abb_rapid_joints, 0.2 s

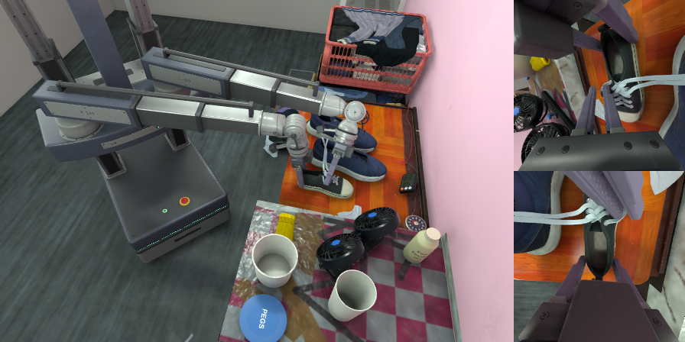R joints -48 176 154 -1 -78 5, 570 412 32, 15 14 -98, 68 -73 0, 51. L joints 37 136 126 36 -95 -1, 646 451 73, 29 -52 -81, -47 65 -59, 13. Torso joints 356. Camera 1034 -57 912, -52 31 -80, 53 85 -1
T_ROB_R: MoveAbsJ [-48.5,176.1,154.1,-1.0,-78.0,5.5], vmax, fine, tool0;
T_ROB_R: g_MoveTo 50.7;
T_ROB_L: MoveAbsJ [37.5,135.8,126.5,36.1,-94.7,-1.3], vmax, fine, tool0;
T_ROB_L: g_MoveTo 12.5;
Set_torso [356.4];

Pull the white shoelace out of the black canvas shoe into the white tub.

T_ROB_R: MoveAbsJ [-48.6,176.1,154.1,-0.9,-78.1,5.1], vmax, fine, tool0;
T_ROB_R: g_MoveTo 41.3;
T_ROB_L: MoveAbsJ [39.8,137.1,127.8,40.4,-97.0,2.0], vmax, fine, tool0;
T_ROB_L: g_MoveTo 23.7;
